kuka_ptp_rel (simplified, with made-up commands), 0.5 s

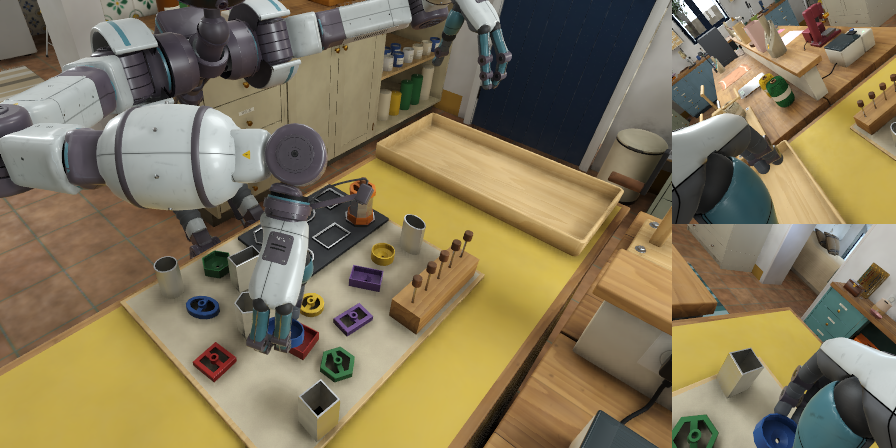R joints 140 43 -95 93 63 -103 101, 861 -294 104, 0 -1 -100, 54 -84 1, 36, tips 21 27 153, 30 83 155, 5 84 154. L joints 148 67 -75 114 85 -92 44, 673 323 296, 0 0 -100, -100 4 0, 119, tips 21 14 152, 30 -130 154, 6 -130 154. Torso joints 268. Camera 1202 -523 651, -56 52 -64, 66 75 4

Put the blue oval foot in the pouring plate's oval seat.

R: PTP_REL {A1 1.84, A2 3.49, A3 2.16, A4 17.13, A5 2.23, A6 2.44, A7 -3.77}
R: GRIP(20.8)
L: PTP_REL {A1 0.76, A2 0.12, A3 -0.91, A4 0.05, A5 0.20, A6 0.33, A7 0.04}
